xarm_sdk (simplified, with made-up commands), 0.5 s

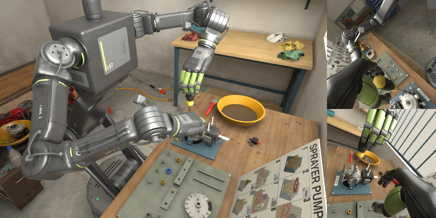R 477 -140 1013, -2 33 -94, 49 83 27, 46, tips 15 16 124, 23 77 125, 6 77 125, -10 40 66, -21 39 59. L 424 -2 1102, 0 1 -100, 17 98 1, 46, tips 15 -16 124, 21 -77 125, 4 -78 125, -13 -78 121, -27 -80 109. Base. Camera 651 -596 1476, -40 70 -60, 87 48 -2
right.set_servo_cartesian([477.3, -140.5, 1012.9, 163.9, -10.4, 152.3])
right.set_gripper_position(405)
right.move_thumb(14.9, 16.3, 124.4)
right.move_index(23.4, 76.7, 125.3)
right.move_middle(6.0, 77.4, 125.3)
right.move_ring(-9.8, 40.2, 66.0)
right.move_little(-21.4, 38.8, 59.2)
left.set_servo_cartesian([423.7, -2.4, 1102.0, 179.5, 0.0, 170.0])
left.set_gripper_position(412)
left.move_thumb(15.1, -15.8, 124.0)
left.move_index(21.1, -76.9, 125.4)
left.move_middle(4.4, -77.7, 125.3)
left.move_ring(-13.0, -78.1, 121.4)
left.move_little(-27.3, -79.6, 109.4)
base.move(0.0, 0.0, 0.0)

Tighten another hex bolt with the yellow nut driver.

right.set_servo_cartesian([477.3, -140.6, 1012.5, 163.9, -10.4, 152.3])
right.move_thumb(14.9, 16.5, 124.4)
right.move_index(22.7, 76.7, 125.2)
right.move_middle(6.0, 77.4, 125.2)
right.move_ring(-9.8, 40.2, 65.8)
right.move_little(-20.9, 38.9, 58.7)
left.set_servo_cartesian([422.2, -2.2, 1102.2, 179.7, 0.2, 179.4])
left.set_gripper_position(414)
left.move_thumb(14.9, -15.9, 124.0)
left.move_index(21.4, -77.2, 125.4)
left.move_ring(-13.0, -78.3, 121.5)
left.move_little(-27.2, -79.0, 109.3)
